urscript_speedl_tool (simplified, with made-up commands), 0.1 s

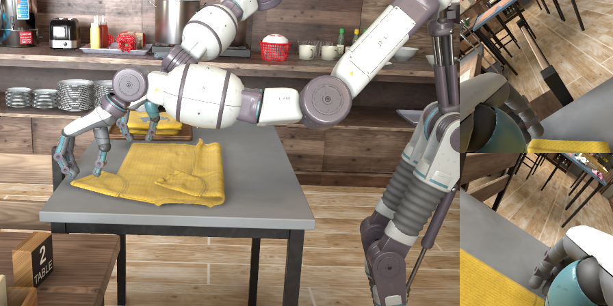R -251 451 1683, 0 100 1, -100 0 -3, 33, tips 22 31 153, 30 85 154, 6 85 154. L -331 448 1341, -1 100 0, 100 1 3, 32, tips 21 -32 153, 30 -84 155, 6 -85 154. Base. Camera 487, 1 28 96, 100 -5 0

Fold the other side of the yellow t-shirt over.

right: speedl(in_tool([0.004, -0.006, 0.023, -0.06, 0.03, 0.00]), a=5)
right: rq_move(184)
right: set_thumb([0.000, 0.000, 0.000])
right: set_index([0.000, 0.000, 0.000])
right: set_middle([0.000, 0.000, 0.000])
left: speedl(in_tool([-0.012, 0.007, 0.023, 0.00, 0.00, 0.00]), a=5)
left: rq_move(186)
left: set_thumb([0.000, 0.000, 0.000])
left: set_index([0.000, 0.000, 0.000])
left: set_middle([0.000, 0.000, 0.000])
set_base([0.000, 0.000, 0.00])
